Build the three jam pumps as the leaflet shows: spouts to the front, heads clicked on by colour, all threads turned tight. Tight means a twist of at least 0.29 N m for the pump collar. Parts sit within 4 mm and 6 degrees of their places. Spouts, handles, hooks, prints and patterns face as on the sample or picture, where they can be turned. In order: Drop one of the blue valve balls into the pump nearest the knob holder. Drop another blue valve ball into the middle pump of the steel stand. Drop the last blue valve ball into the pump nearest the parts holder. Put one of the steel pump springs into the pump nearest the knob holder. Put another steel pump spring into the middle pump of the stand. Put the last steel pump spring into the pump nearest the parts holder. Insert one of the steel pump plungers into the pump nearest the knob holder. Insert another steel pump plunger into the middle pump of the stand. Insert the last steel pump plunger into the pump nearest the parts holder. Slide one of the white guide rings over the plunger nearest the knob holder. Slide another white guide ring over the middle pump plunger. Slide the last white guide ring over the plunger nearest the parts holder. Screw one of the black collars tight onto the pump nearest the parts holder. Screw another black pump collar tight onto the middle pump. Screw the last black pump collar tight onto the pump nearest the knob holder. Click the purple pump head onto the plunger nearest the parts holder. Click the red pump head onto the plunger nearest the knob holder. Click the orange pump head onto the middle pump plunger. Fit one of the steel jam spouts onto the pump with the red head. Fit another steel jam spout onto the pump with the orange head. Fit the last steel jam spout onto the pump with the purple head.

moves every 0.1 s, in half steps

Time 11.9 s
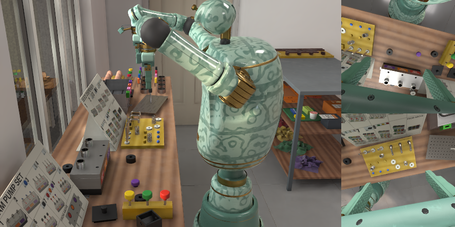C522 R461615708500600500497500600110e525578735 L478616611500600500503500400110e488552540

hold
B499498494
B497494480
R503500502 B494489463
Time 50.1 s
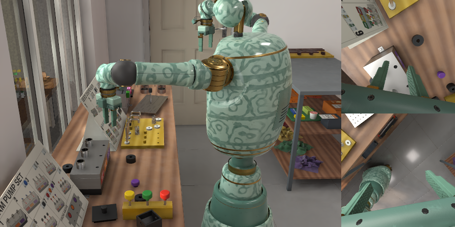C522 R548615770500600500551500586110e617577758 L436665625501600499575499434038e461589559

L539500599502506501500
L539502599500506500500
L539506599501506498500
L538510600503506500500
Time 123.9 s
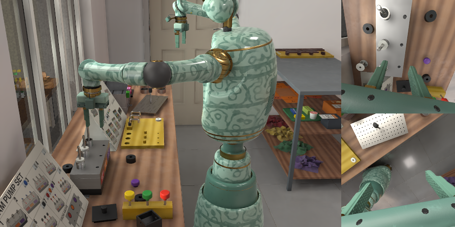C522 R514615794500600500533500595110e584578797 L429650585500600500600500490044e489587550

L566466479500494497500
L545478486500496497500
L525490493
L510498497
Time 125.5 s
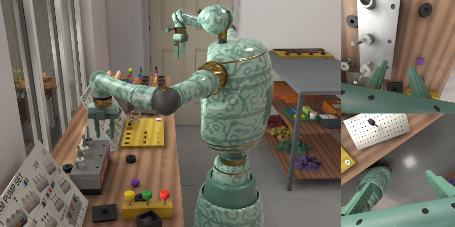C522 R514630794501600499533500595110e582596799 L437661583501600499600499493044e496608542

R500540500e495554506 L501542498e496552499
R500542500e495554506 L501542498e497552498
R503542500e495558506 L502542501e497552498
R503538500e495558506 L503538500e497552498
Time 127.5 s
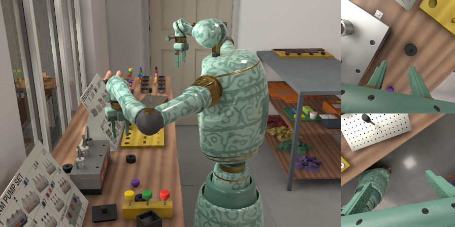C522 R514643794500600501533499594110e580615801 L447675613500600500594500535044e481630551

L529504589500464500500
L529504589500464500500
L529506589501464498500
L529506589501464498500
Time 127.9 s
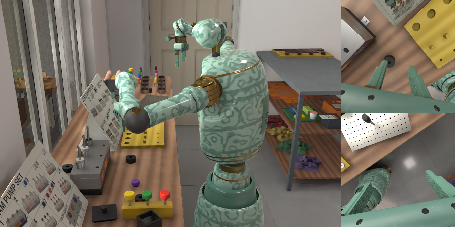C522 R514643794500600501533499594110e580615801 L454676636501600499579500562044e469635565

L529508589502464501500
L529508589502464501500
L529508589500466500500e464514585
L530508587500466500500e470506585
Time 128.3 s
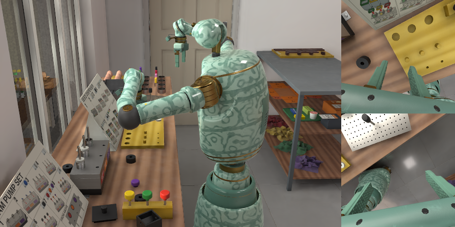C522 R514643794500600500533499594110e580615801 L460678655501600499559500581044e461639583

L529510589500464500500e475502584
L527510587503464500500e481496586
L528510586502464501500e487502585
L528512586500464500500e492502588
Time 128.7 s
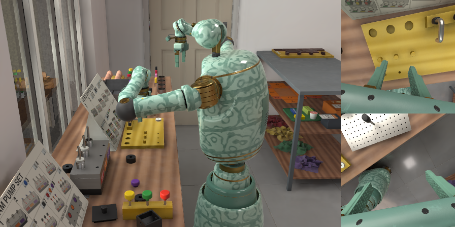C522 R514643794500600501533499594110e580615801 L466680673500600499538501592044e456639603

L529514589501464498500e500504587
L529514589502464501500e506502586
L528514586502466501500e510504584
L527518585502466501500e515508584
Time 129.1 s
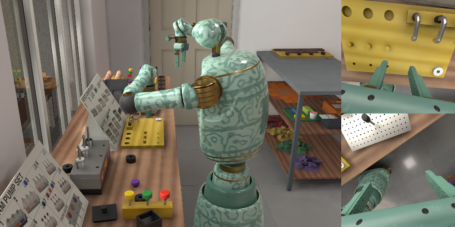C522 R514643794500600501533499594110e580615801 L472683692500600499512501599044e457639623

L526520586502464501500e521504583
L527522585503464500500e526502579
L528522583503464500500e530502577
L526526582502464501500e536504576
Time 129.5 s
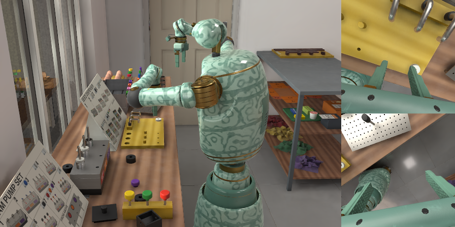C522 R514643794500600501533499594110e580615801 L479689714500600499481501598044e463640641

L523530580502466501500e540504574
L518526563503474500500e534506555
L513518542503482500500e525504536
L507510520502490501500e513500520
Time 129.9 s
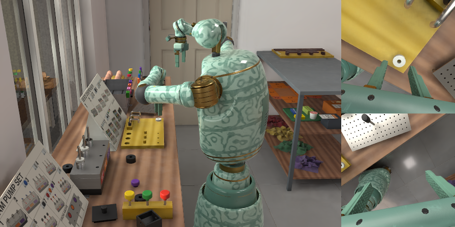C522 R514643795500600500533499594110e580615801 L483694726500600500463501593044e470641654

hold
hold
hold
hold
hold
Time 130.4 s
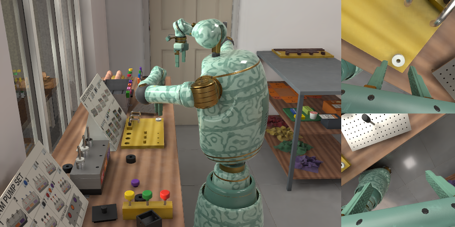C522 R514643795500600500533500594110e580615801 L483694726500600500463500593044e471640655

L498500499
hold
L498498499
hold
hold
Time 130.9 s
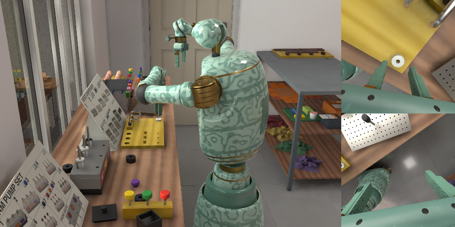C522 R514643795500600500533500594110e580615801 L482694726500600500463500593044e471640655

L501508498
L501518498
L501528498
L503536500
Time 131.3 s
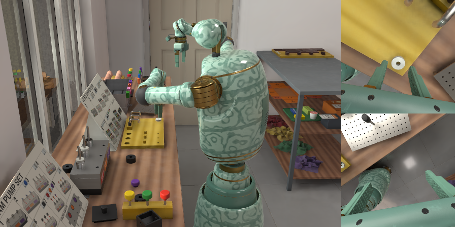C522 R514643795500600500533500594110e580615801 L483698726500600500463500593044e471643655

L502532501
L500522500
L501510498
L501502498
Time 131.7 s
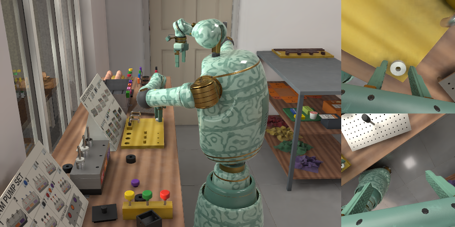C522 R514643795500600500533500594110e580615801 L483704726500600500463500593044e472646655

hold
L500498500498500499460
L501498498498500499460
L501500498500500500470
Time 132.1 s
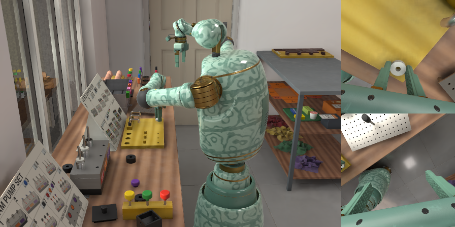C522 R514643795500600500533500594110e580615801 L483703726500600499463501593030e472646655

hold
hold
hold
L500486497500496500500
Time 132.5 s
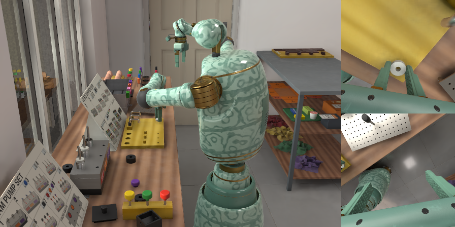C522 R514643795500600500533500594110e580615801 L483703726500600499463501593030e472646655

L496470492500492500500
L483456472500484500500
L470448450501476498500
L459448432501470498500
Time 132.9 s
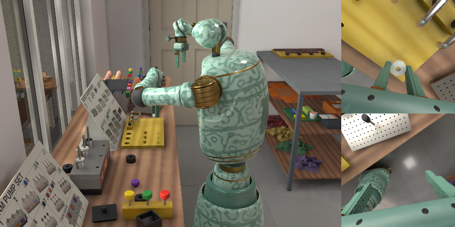C522 R514643795500600500533500594110e580615801 L478693718500600501450500586030e467642649

L453450423498466499500
L451454419497464500500
L449456417497464500500
L449458415498464499500
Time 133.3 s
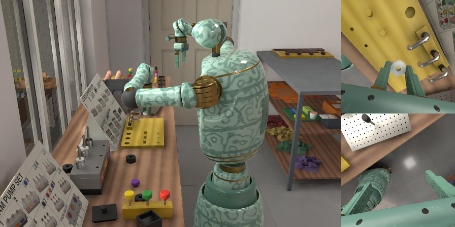C522 R514643795500600500533500594110e580615801 L468685703500600500431500572030e459637632

L449460415498464499500e481488418
L449462415500466500500
L449464415500466500500
L447464413498464499500
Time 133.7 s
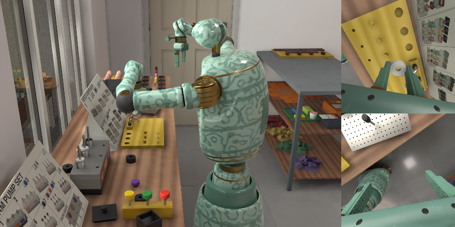C522 R514643795500600500533500594110e580615801 L455675682501600501412500548030e455634613

L446464415497464500500
L446466415497464500500
L447466413498464499500
L449466415500466500500
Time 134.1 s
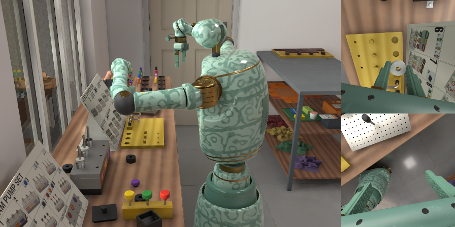C522 R514643795500600500533500594110e580615801 L443668663501600500403501522030e456630596

L449468415499466502500
L449468415499464502500
L449468415498464499500
L447468413498466499500
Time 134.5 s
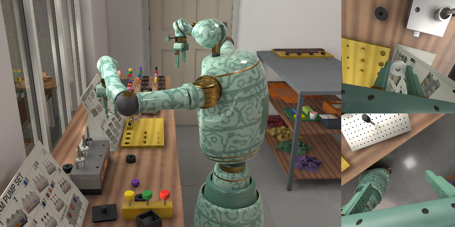C522 R514643794500600500533500594110e580615801 L433662646501600500400501498030e460625582

L447468413499466502500
L448468416499466502500
L449470415500466500500
L449472417499466502500
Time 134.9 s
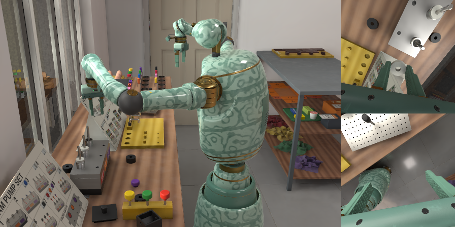C522 R514643795500600500533500594110e580615801 L419654625501600500405501469030e464620573

L451472421499468502500
L464480441499476502500
L477486463499484502500
L490494483
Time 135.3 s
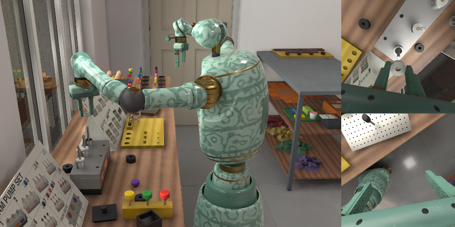C522 R514643794500600500533500594110e580615801 L412650613500600500411500454030e466617570

L498498496
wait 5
L502498501
hold
hold
hold
